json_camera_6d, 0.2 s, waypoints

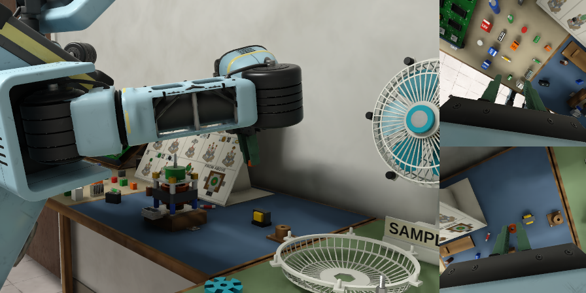R 73 28 1184, 21 93 31, 56 15 -81, 16. L -382 -42 1418, -2 99 17, 88 10 -46, 47. Base. Camera 371, 1 -99 -17
{"right": {"position": [0.073, 0.028, 1.184], "rotation": [0.802, -0.342, 0.490, 0.560, 0.148, -0.815], "gripper": 0.016}, "left": {"position": [-0.382, -0.042, 1.418], "rotation": [0.471, -0.143, 0.870, 0.882, 0.095, -0.462], "gripper": 0.047}, "base": [0.000, 0.000, 0.000]}

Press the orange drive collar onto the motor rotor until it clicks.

{"right": {"position": [0.025, 0.012, 1.172], "rotation": [0.804, -0.334, 0.492, 0.561, 0.148, -0.815], "gripper": 0.000}, "left": {"position": [-0.382, -0.041, 1.418], "rotation": [0.471, -0.144, 0.870, 0.882, 0.095, -0.462], "gripper": 0.047}, "base": [0.000, 0.000, 0.000]}
